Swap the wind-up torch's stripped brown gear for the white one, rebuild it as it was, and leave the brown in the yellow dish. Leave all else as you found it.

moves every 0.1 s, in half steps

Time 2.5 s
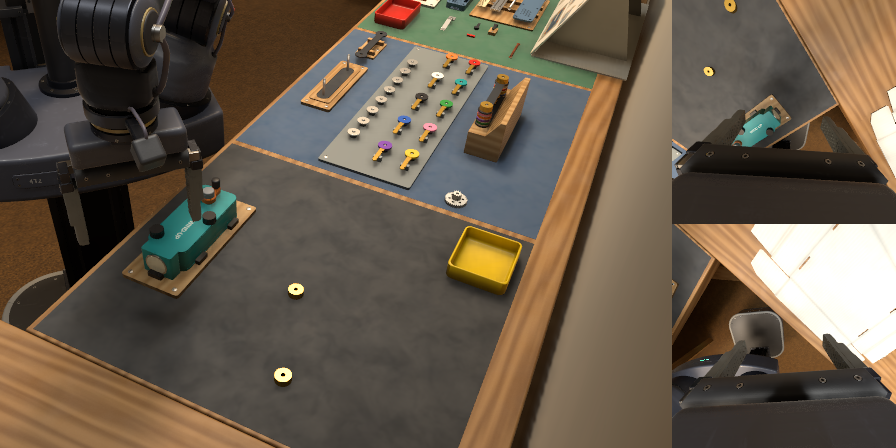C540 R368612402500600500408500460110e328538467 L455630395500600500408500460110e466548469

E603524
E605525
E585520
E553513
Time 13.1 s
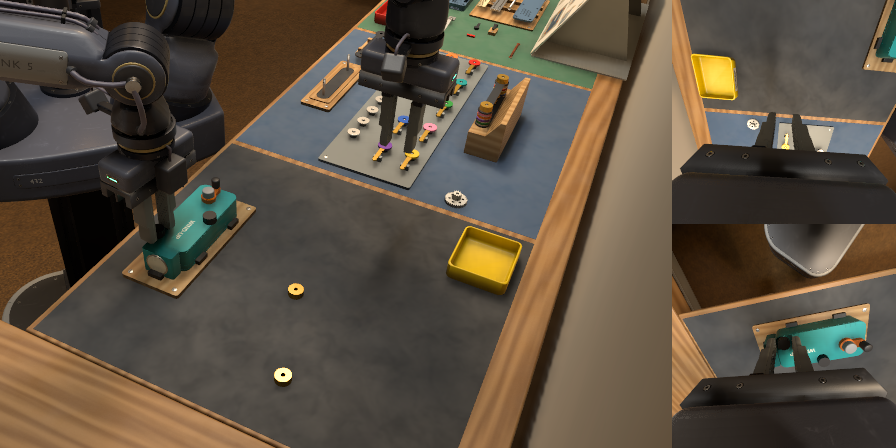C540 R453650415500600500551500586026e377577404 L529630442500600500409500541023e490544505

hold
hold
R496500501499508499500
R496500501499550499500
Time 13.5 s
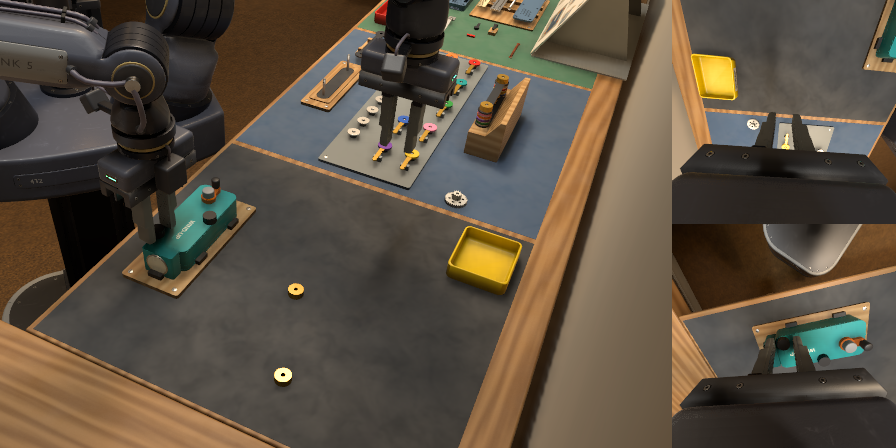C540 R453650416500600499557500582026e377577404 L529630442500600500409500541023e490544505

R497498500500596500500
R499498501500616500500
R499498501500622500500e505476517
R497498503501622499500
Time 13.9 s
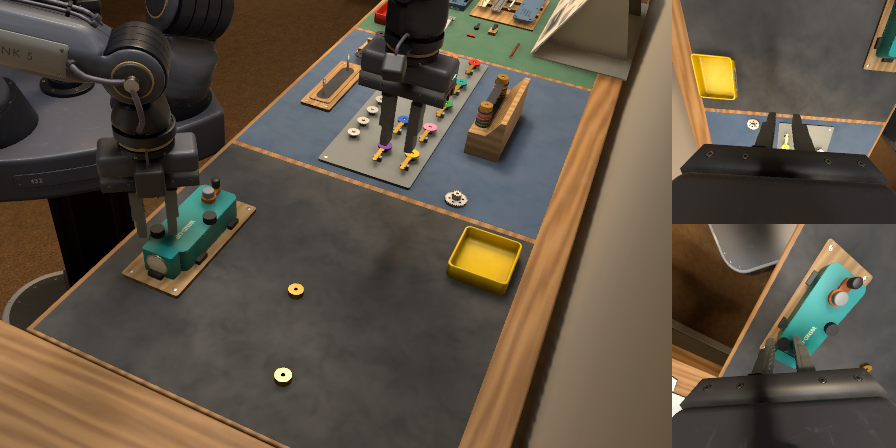C540 R453650416500600500599501512026e378571408 L529630442500600500409500541023e490544505

R497498500500620500500
R497498500500622500500
R499498501500620500500
R497500503500622500500e507478521
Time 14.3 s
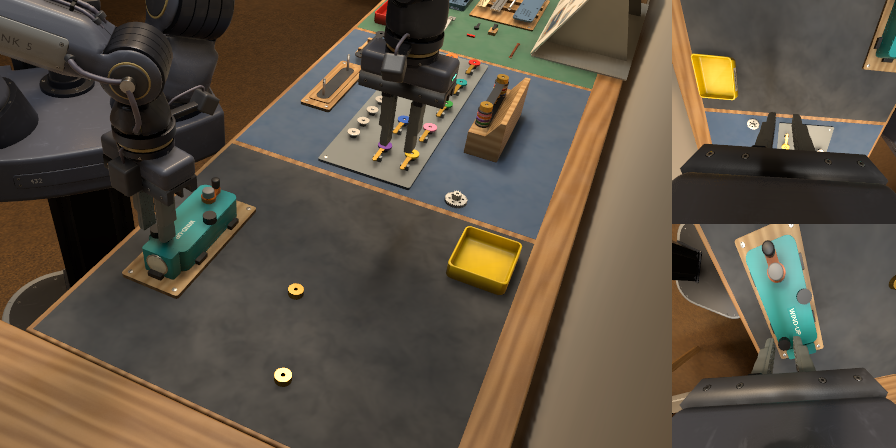C540 R453650416499600500572500431026e380565413 L529630442500600500409500541023e490544505

R497498500500624500500
R497500500500622500500
R499498501500622500500
R497498503500622500500
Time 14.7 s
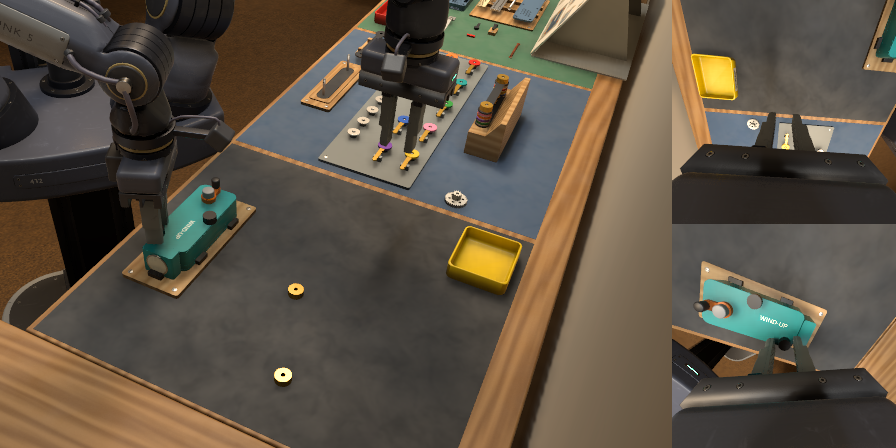C540 R453650416499600501491500400026e382560418 L529630442500600500409500541023e490544505

R497498500500622500500e510480524
R497498500500622500500
R497500500500624500500
R499498501499622499500
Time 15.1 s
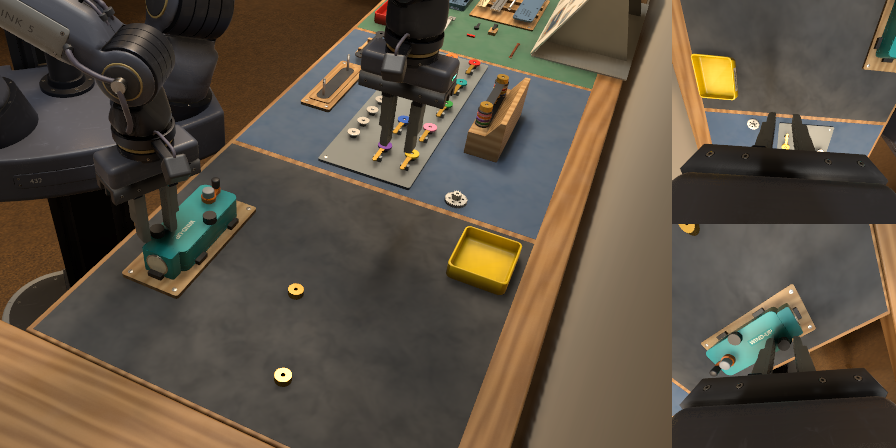C540 R453650416500600500416500445026e384555425 L529630442500600500409500541023e490544505

R499498501500622500500
R499498501500622500500e514486528
R497500500500622500500
R496500501500622500500
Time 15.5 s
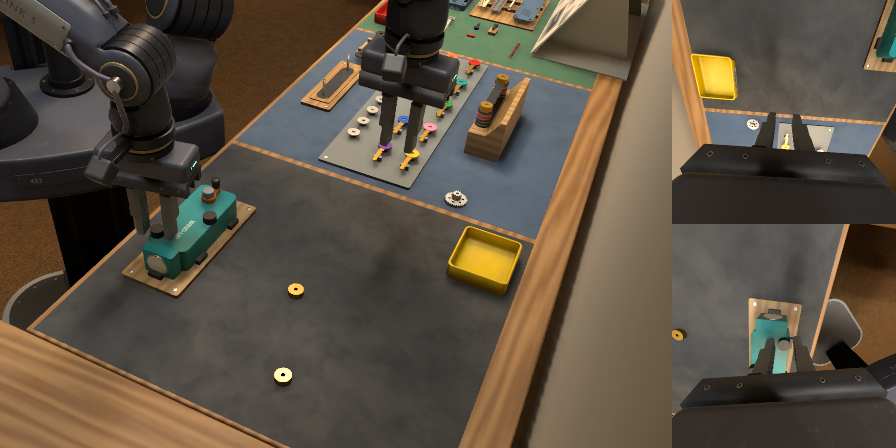C540 R453650415500600500405500531026e388552431 L529630442500600500409500541023e490544505

R499498501499612499484
R499498501499574499500
hold
R496498499500504500500
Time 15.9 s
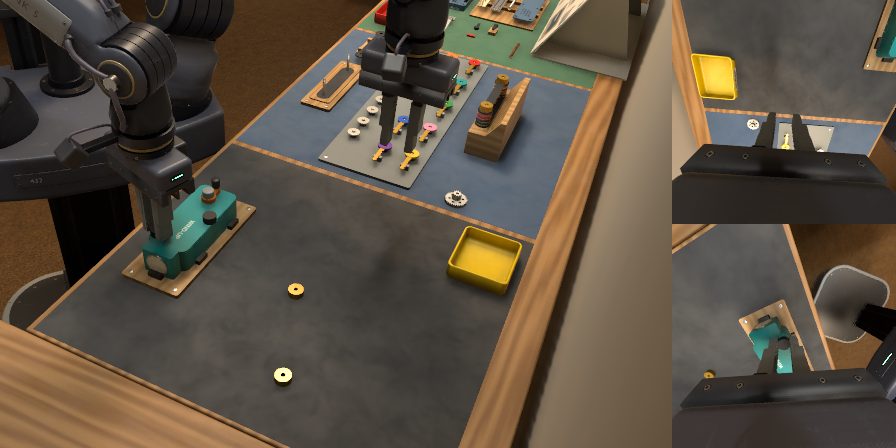C540 R453650416500600500427500569017e390550436 L529630442500600500409500541023e490544505

hold
R497498500
R499498501500490500493
R499498501500450500500
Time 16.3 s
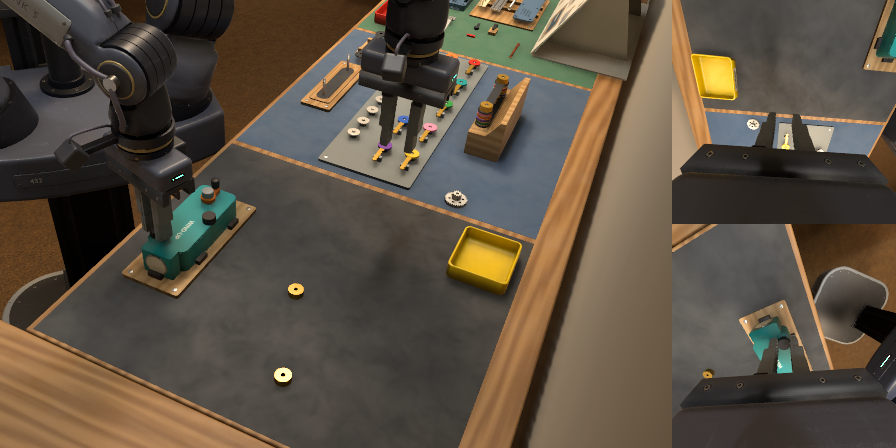C540 R453650416500600500423500564016e390550436 L529630442500600500409500541023e490544505

R497498503500404500500
R496498501500384500500e481516460
R497498500500378500500
R497498500500378500500
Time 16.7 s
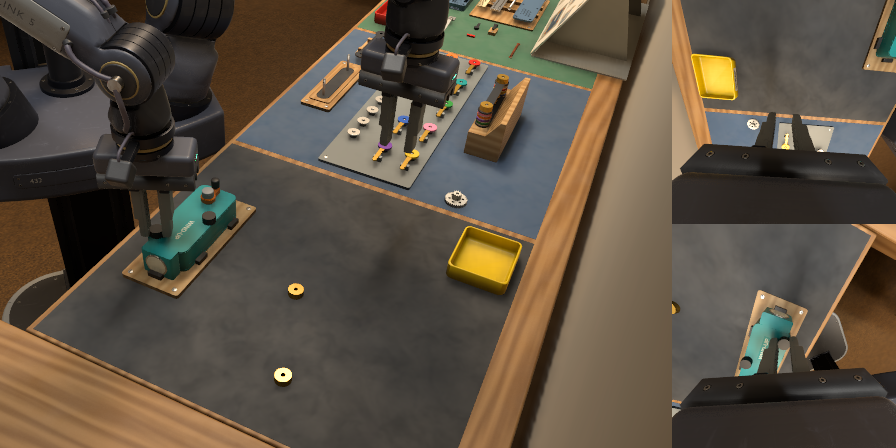C540 R453650416500600500400500497016e386552429 L529630442500600500409500541023e490544505

R499498501500376500500
R499498501500378500500
R499498501500378500500
R499498501500376500500e486526466
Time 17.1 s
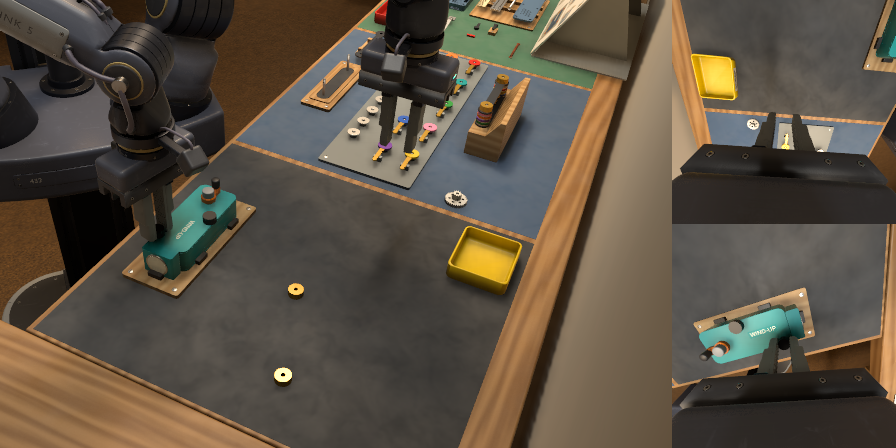C540 R453650416500600500450500413016e384556423 L529630442500600500409500541023e490544505

R499498501500378500500
R499498501500378500500
R499498501500378500500
R499500501500376500500
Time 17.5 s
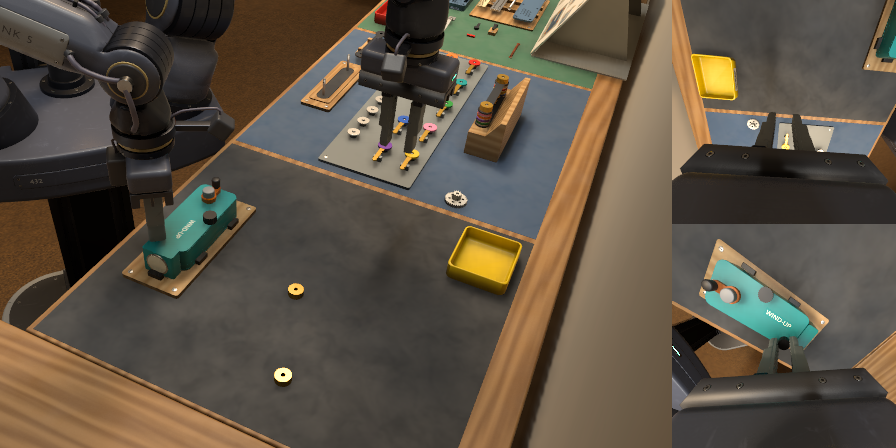C540 R453650415499600500537500407016e381561417 L529630442500600500409500541023e490544505

R499500501500376500500e489530469
R499498504501378499500
R499498504501378499500
R500498503500378500500
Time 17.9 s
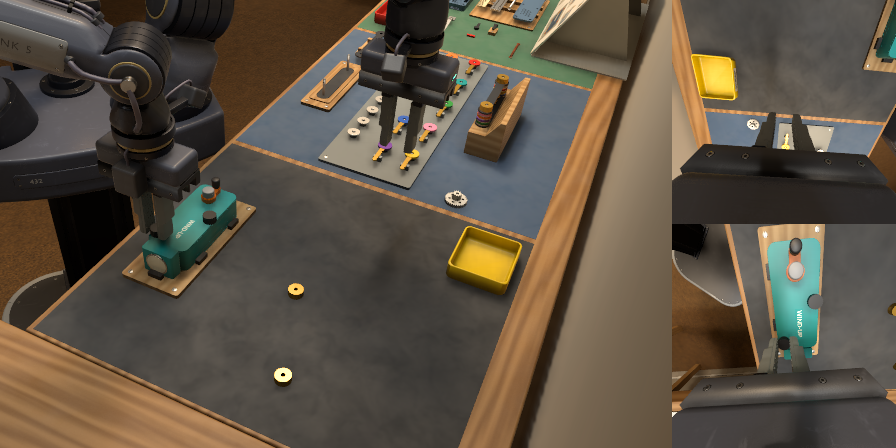C540 R453650415499600500596501471016e379567411 L529630442500600500409500541023e490544505

R500498503500376500500
R497500503501378499500e492534474
R497500503501376499500
R497498503500378500500
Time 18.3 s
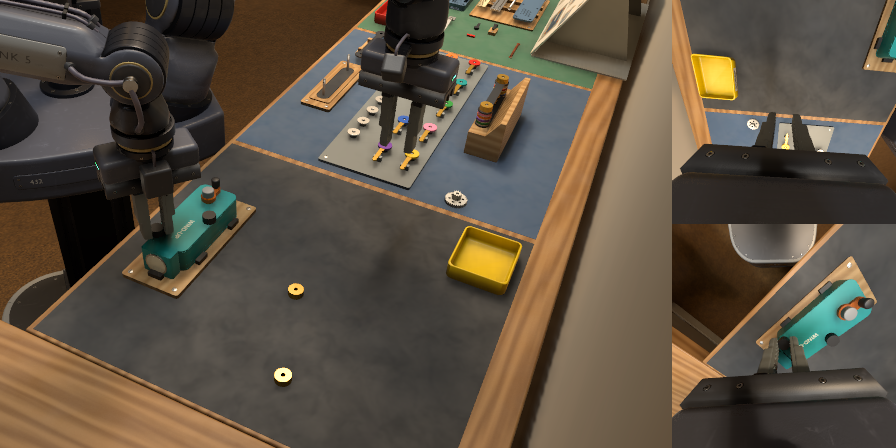C540 R453650415500600500588500547016e378573406 L529630442500600500409500541023e490544505

R499498501500386500500e497530480
R499498501500428500500
R499498501500472500500
R499498501
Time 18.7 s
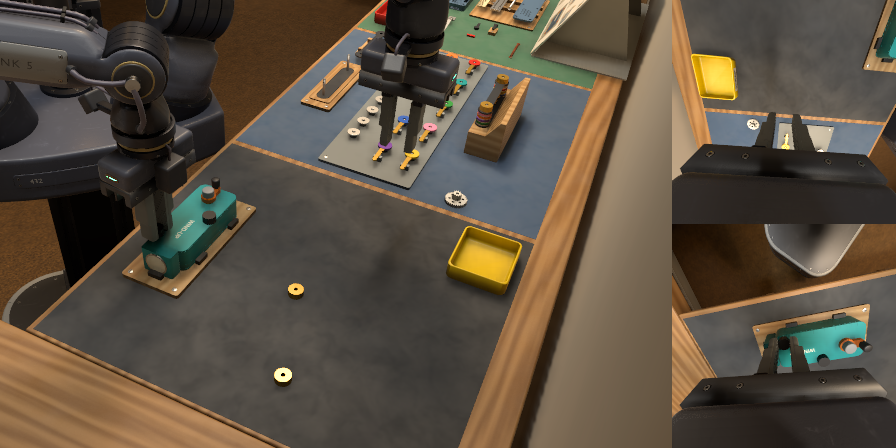C540 R453650416500600500551501586016e377577404 L529630442500600500409500541023e490544505

hold
R499498501500502500510
hold
hold
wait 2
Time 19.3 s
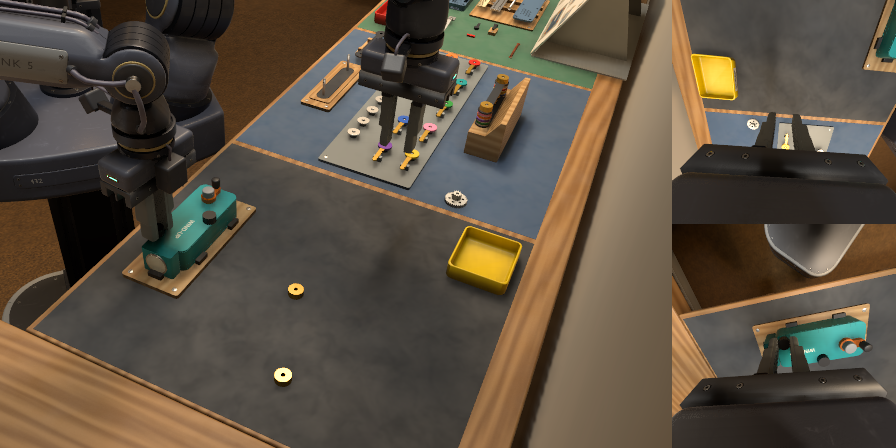C540 R453650415500600500551500586016e377577404 L529630442500600500409500541023e490544505

hold
hold
hold
R497500500499508499500
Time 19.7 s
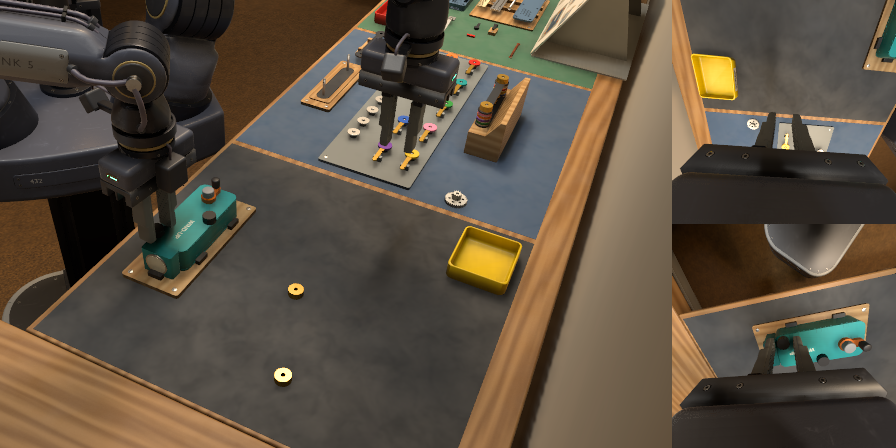C540 R453650416500600500552501586026e378577404 L529630442500600500409500541023e490544505

R497500500500550500500
R496498501501594499500
R497498503500616500500e504476516
R497498500500624500500
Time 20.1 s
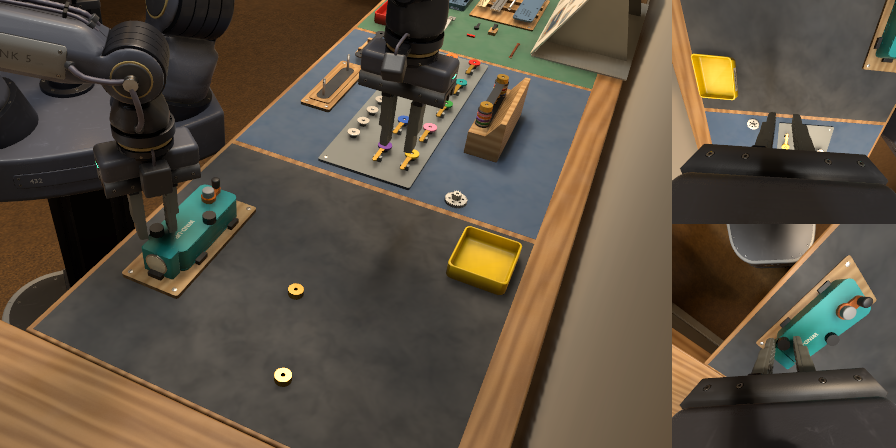C540 R453650416500600500594501535026e378573406 L529630442500600500409500541023e490544505

R499500501500624500500
R497498500500622500500
R499498501500622500500e507476521
R497498500500622500500
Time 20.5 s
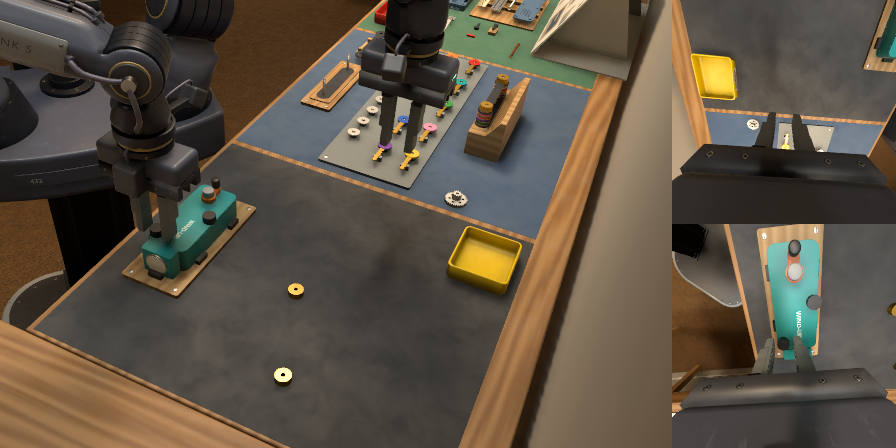C540 R453650416499600500586500448026e379567411 L529630442500600500409500541023e490544505

R499500501500624500500
R499498501500624500500
R497498503500620500500e508478523
R497498500500624500500
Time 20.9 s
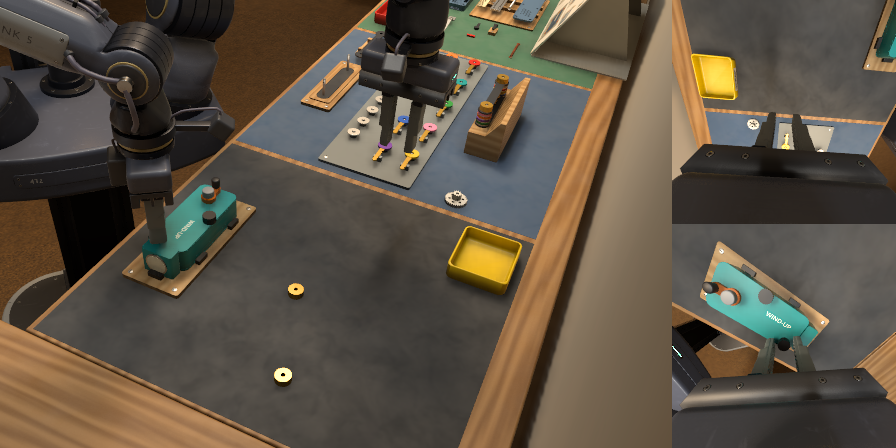C540 R453650416500600500513500401026e381561417 L529630442500600500409500541023e490544505

R497498500500624500500
R499498501500622500500
R497498503500622500500
R496500501500624500500e511482526
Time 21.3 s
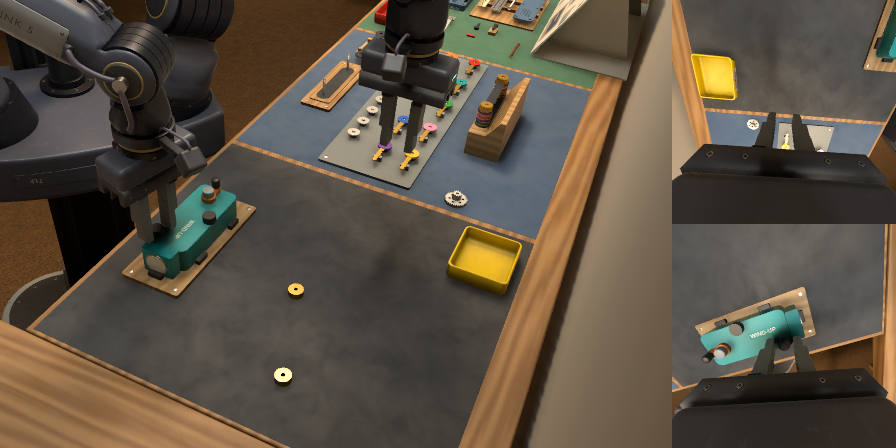C540 R453650416500600501430500429026e384556423 L529630442500600500409500541023e490544505

R497498500500620500500
R497498500500620500500
R499498501499622499500
R499500501500624500500
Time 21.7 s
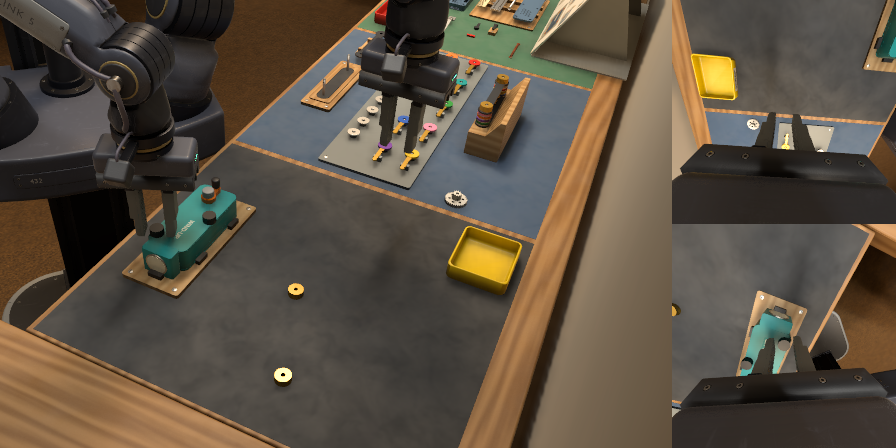C540 R453650416500600500400500509026e386552430 L529630442500600500409500541023e490544505

R499498501500622500500
R497498500500614500484e514490526
R497498500499572499500
R497498500499528499500
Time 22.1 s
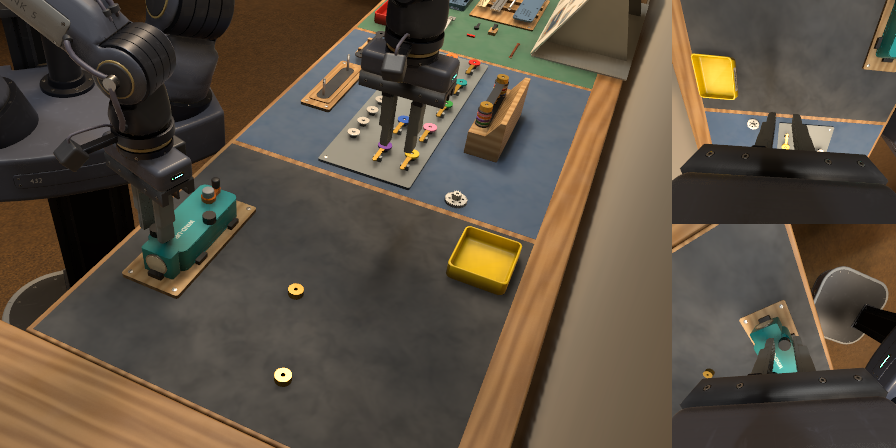C540 R453650415500600500427500568026e389550435 L529630442500600500409500541023e490544505

hold
hold
hold
R499500501500492500500
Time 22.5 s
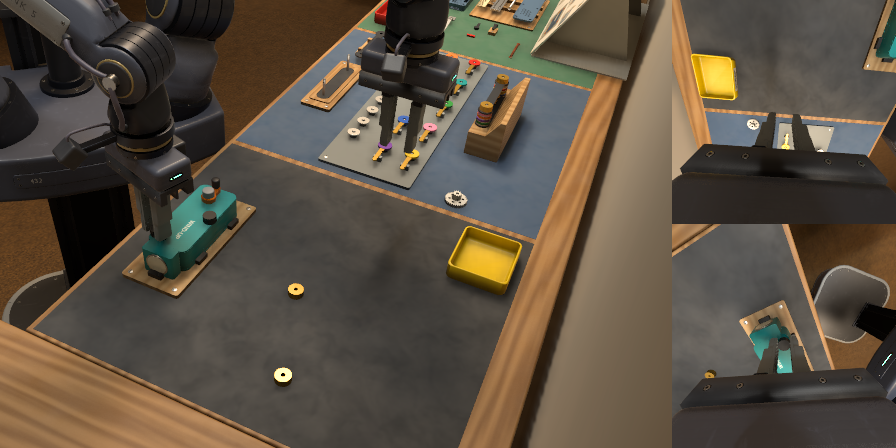C540 R453650415500600500427500568016e389550436 L529630442500600500409500541023e490544505

R499500501500450500493
R499500501500404500500
R497500503500382500500
R497500503500380500500
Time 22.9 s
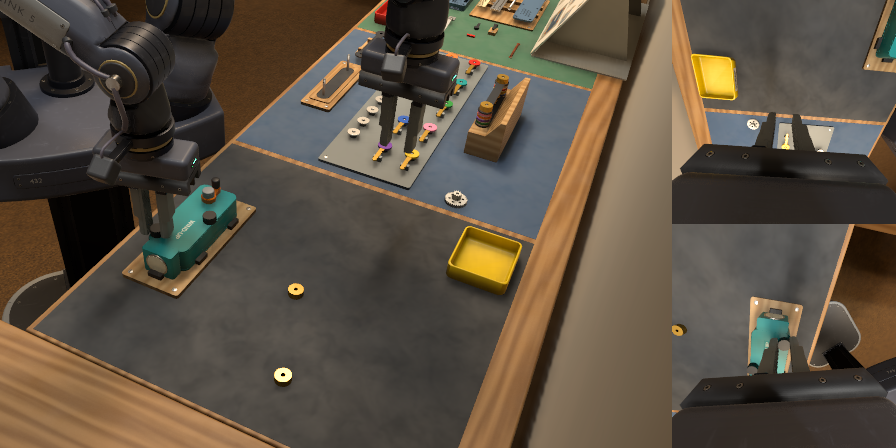C540 R453650416500600500400500507016e387551431 L529630442500600500409500541023e490544505

R497500503501380501500
R499500501501376501500e484524460
R499500501500376500500
R499500501500378500500
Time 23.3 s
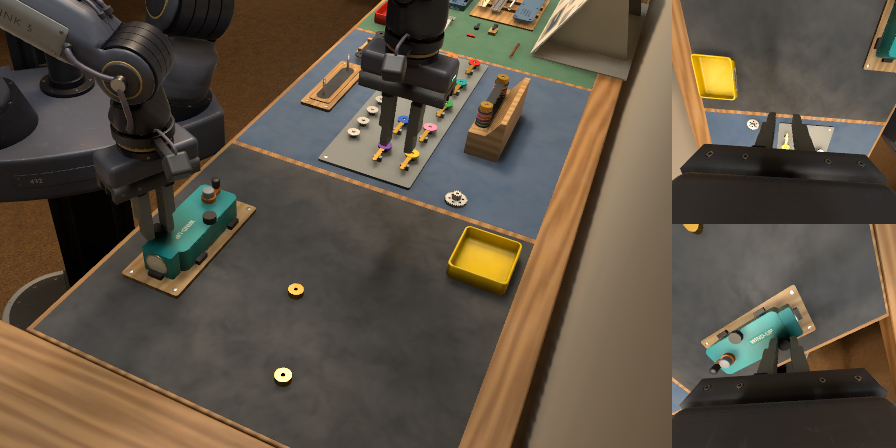C540 R453650416500600500432500426016e384555424 L529630442500600500409500541023e490544505

R497498503500378500500
R499498501500378500500
R497500500500380500500
R497500500500376500500e489530466
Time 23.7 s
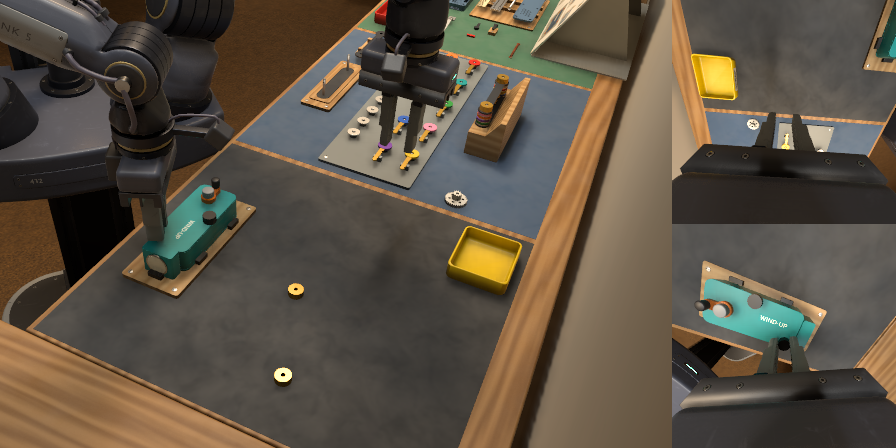C540 R453650416500600500515500401016e381560418 L529630442500600500409500541023e490544505

R496498501500376500500
R499498501500378500500
R499498501500378500500
R499498501500380500500
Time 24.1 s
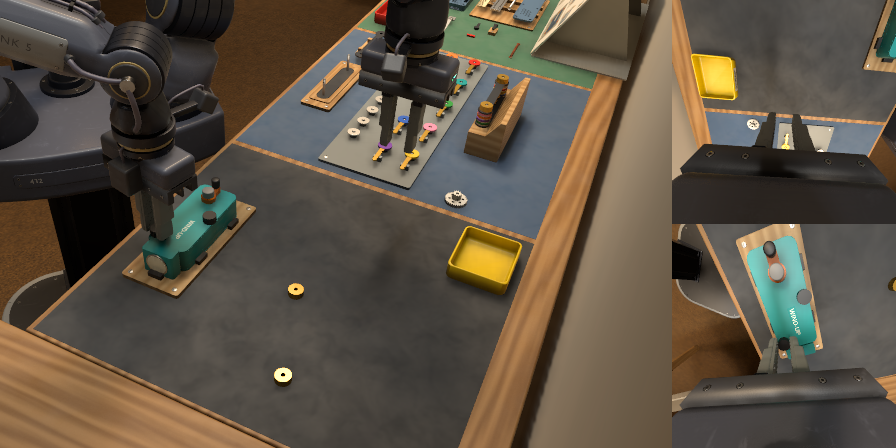C540 R453650416499600500587501450016e379565412 L529630442500600500409500541023e490544505

R497498500499376499500e493532473
R497500500499378499500
R499500501500378500500
R499498501500376500500
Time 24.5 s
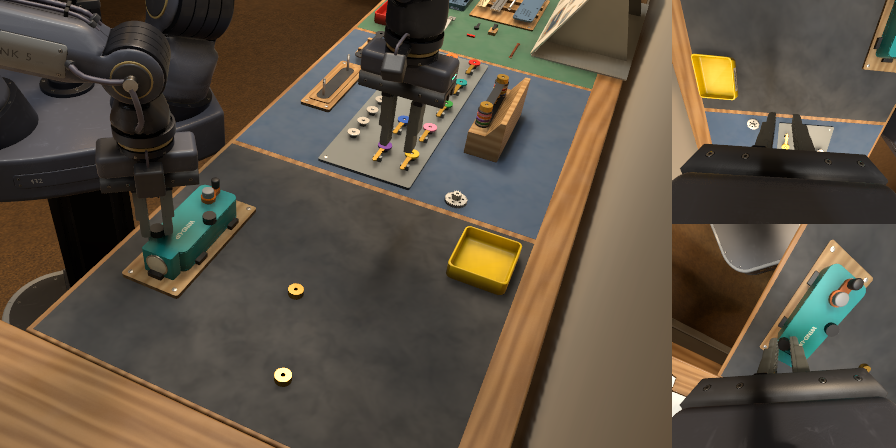C540 R453650416499600500593501536016e378571407 L529630442500600500409500541023e490544505

R499498501499376499500e495534477
R499498501499386499500
R499498501500426500500
R499498501500470500500
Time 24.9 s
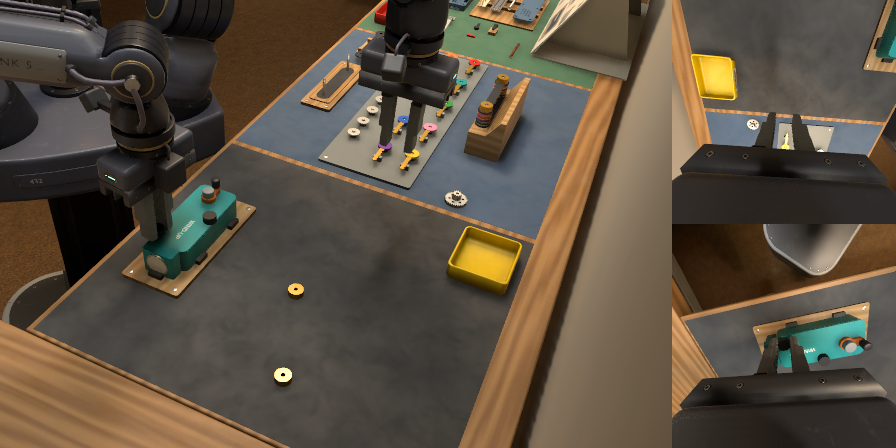C540 R453650415500600500552500586016e377577404 L529630442500600500409500541023e490544505

hold
hold
R499498501500502500510
hold
hold
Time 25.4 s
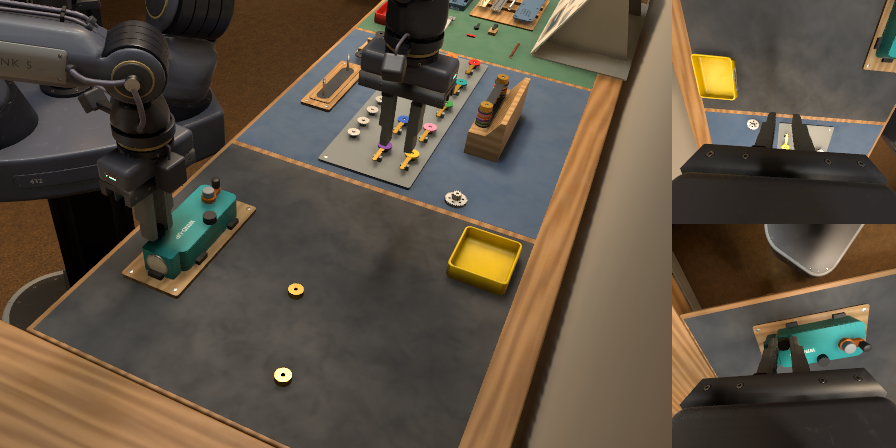C540 R453650416500600500551500586023e377577404 L529630442500600500409500541023e490544505

hold
R497500500500508500500
R497500500500546500500
R499498501499588499500
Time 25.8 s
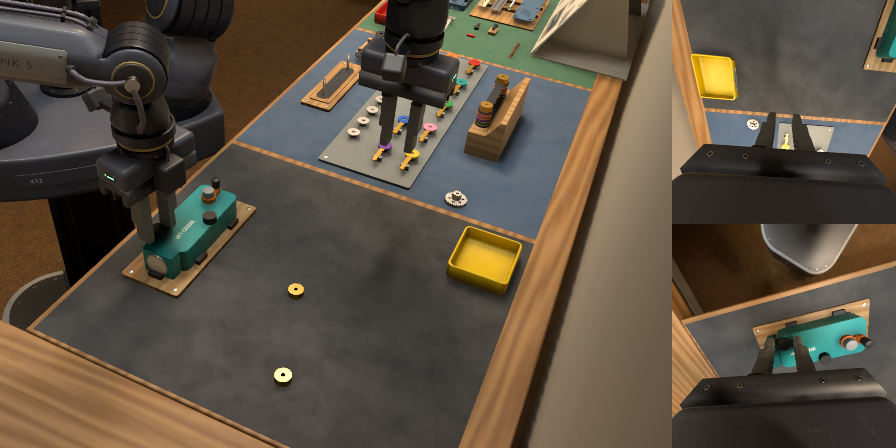C540 R453650415500600500562500578026e377576404 L529630442500600500409500541023e490544505

R499498501499612499500e503476514
R497500503501616499500
R496500501501616499500
R497498500500614500500
